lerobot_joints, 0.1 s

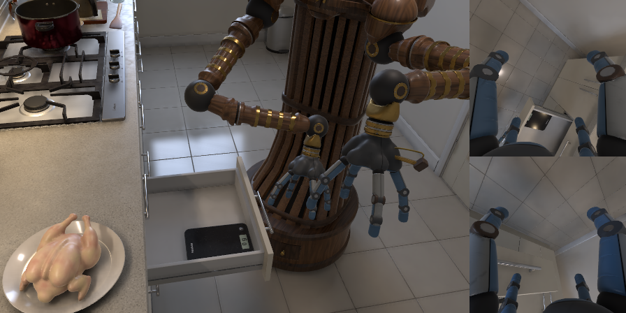R joints 3 70 -111 118 34 -90 78, 456 182 665, 46 13 -88, 61 67 42, 195, tips 0 -110 179, 110 0 179, 0 110 179, -109 0 179. L joints 66 103 -82 102 -96 80 72, 763 434 1046, 40 11 -91, 75 52 40, 195, tips 0 110 179, 110 0 179, 0 -110 179, -110 0 179. Torso joints 177. Camera 1518 565 1760, -66 -41 -63, -55 83 3
{"right_j1.pos": 3.3, "right_j2.pos": 69.9, "right_j3.pos": -110.6, "right_j4.pos": 118.2, "right_j5.pos": 34.5, "right_j6.pos": -90.3, "right_j7.pos": 77.5, "right_grip.pos": 100, "right_thumb_x.pos": 0.0, "right_thumb_y.pos": -110.0, "right_thumb_z.pos": 178.7, "right_index_x.pos": 110.0, "right_index_y.pos": 0.3, "right_index_z.pos": 178.6, "right_middle_x.pos": -0.2, "right_middle_y.pos": 109.8, "right_middle_z.pos": 178.8, "right_ring_x.pos": -109.0, "right_ring_y.pos": 0.3, "right_ring_z.pos": 179.4, "left_j1.pos": 65.8, "left_j2.pos": 102.8, "left_j3.pos": -81.8, "left_j4.pos": 102.4, "left_j5.pos": -96.0, "left_j6.pos": 80.2, "left_j7.pos": 72.2, "left_grip.pos": 100, "left_thumb_x.pos": 0.0, "left_thumb_y.pos": 109.8, "left_thumb_z.pos": 178.8, "left_index_x.pos": 109.9, "left_index_y.pos": 0.0, "left_index_z.pos": 178.8, "left_middle_x.pos": 0.0, "left_middle_y.pos": -109.8, "left_middle_z.pos": 178.8, "left_ring_x.pos": -109.8, "left_ring_y.pos": 0.0, "left_ring_z.pos": 178.8, "t1.pos": 177.0}

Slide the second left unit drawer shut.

{"right_j1.pos": 4.0, "right_j2.pos": 70.1, "right_j3.pos": -110.8, "right_j4.pos": 118.4, "right_j5.pos": 34.5, "right_j6.pos": -90.0, "right_j7.pos": 77.2, "right_grip.pos": 100, "right_thumb_x.pos": 0.0, "right_thumb_y.pos": -109.4, "right_thumb_z.pos": 178.5, "right_index_x.pos": 109.7, "right_index_y.pos": 0.3, "right_index_z.pos": 178.7, "right_middle_x.pos": -0.3, "right_middle_y.pos": 109.7, "right_middle_z.pos": 178.8, "right_ring_x.pos": -109.3, "right_ring_y.pos": 0.3, "right_ring_z.pos": 179.3, "left_j1.pos": 65.8, "left_j2.pos": 102.8, "left_j3.pos": -81.8, "left_j4.pos": 102.4, "left_j5.pos": -96.0, "left_j6.pos": 80.2, "left_j7.pos": 72.2, "left_grip.pos": 100, "left_thumb_x.pos": 0.0, "left_thumb_y.pos": 109.8, "left_thumb_z.pos": 178.8, "left_index_x.pos": 109.9, "left_index_y.pos": 0.0, "left_index_z.pos": 178.8, "left_middle_x.pos": 0.0, "left_middle_y.pos": -109.9, "left_middle_z.pos": 178.8, "left_ring_x.pos": -109.9, "left_ring_y.pos": 0.0, "left_ring_z.pos": 178.8, "t1.pos": 177.0}
